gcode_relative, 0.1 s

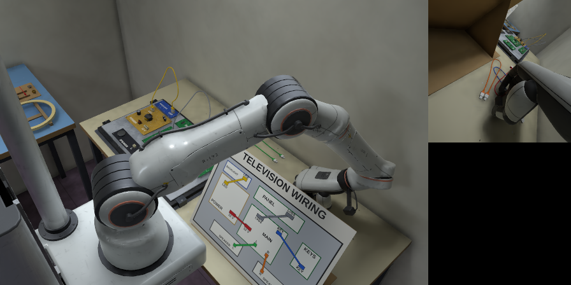R 580 -87 -1, -3 9 -100, -30 95 10, 5, tips 24 48 154, 25 86 156, 9 62 106, -14 57 94, -30 56 85. Base. Camera -111 -494 967, 47 58 -67, 78 -63 0

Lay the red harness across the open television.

G91 G1 X0.0 Y0.0 Z0.0 A0.0 B0.0 C0.0 S4.0
M100 (thumb) -0.6 3.4 -0.1
M100 (index) 0.1 -2.6 -0.1
